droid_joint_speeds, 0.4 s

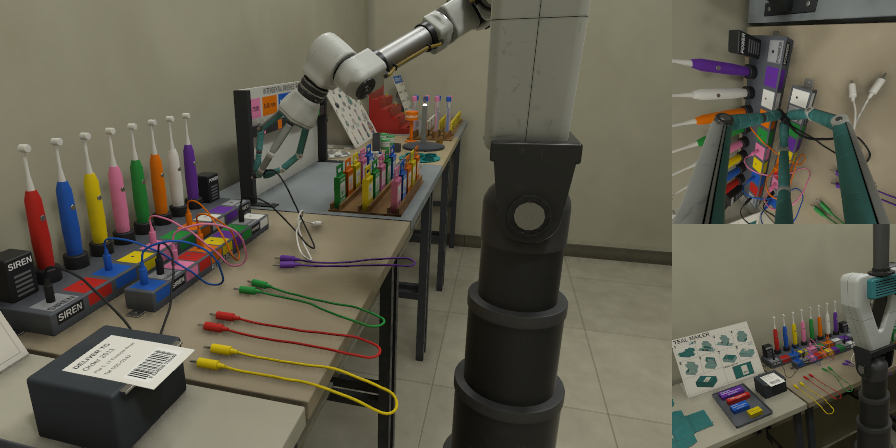R joints 82 85 -113 131 30 -51 -90, 528 -385 146, 58 -2 -81, -77 33 -56, 9, tips 0 -12 198, 10 6 198, -9 5 198. Torso joints 429. Base. Camera 45 644 391, 28 -91 -31, -96 -29 -1

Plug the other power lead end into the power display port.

[0.19, -0.39, 0.21, -0.57, 0.99, -0.35, -0.09, 1.00, 0.000, 0.000, 0.000, 0.000, 0.000, 0.000, 0.000, 0.000, 0.000, 0.000, 0.000, 0.000, 0.000]
